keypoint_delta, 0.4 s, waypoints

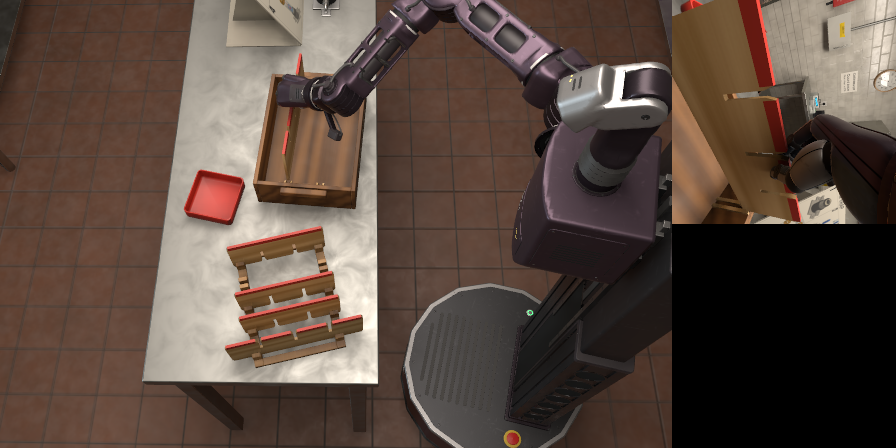R -137 1200 847, -6 81 59, -99 -10 3, 0, tips 13 32 104, 20 43 106, 5 44 105, -9 36 47, -18 35 43. Base. Camera 1370, -3 91 42, 100 4 0

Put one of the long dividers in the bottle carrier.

R499509493501494508500494508t506535477i495480489m498483489r500499500l500500500 B500500500
